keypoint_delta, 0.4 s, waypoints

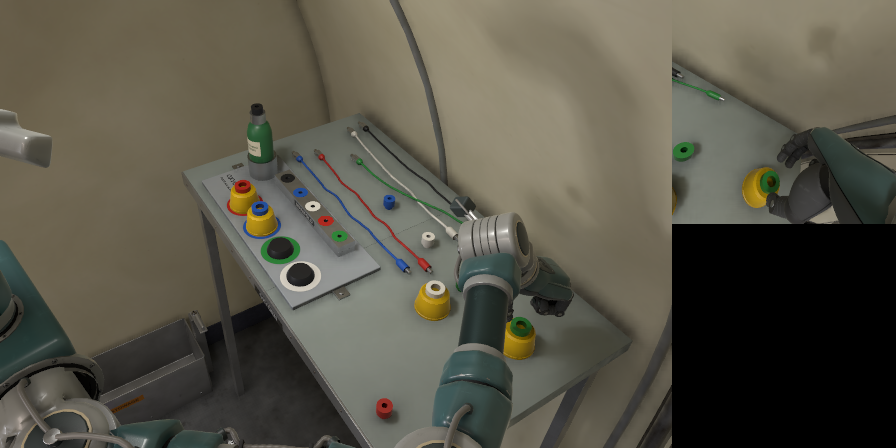R 289 707 585, 0 100 1, 93 -1 37, 41, tips 15 19 124, 24 75 125, 7 75 125, -10 40 66, -21 39 60. Base. Camera 794, 0 67 74, 100 0 0

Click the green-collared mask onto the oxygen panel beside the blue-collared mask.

R501530500496501497505501501t500500500i500500500m500500500r500500500l500500500 B500500500
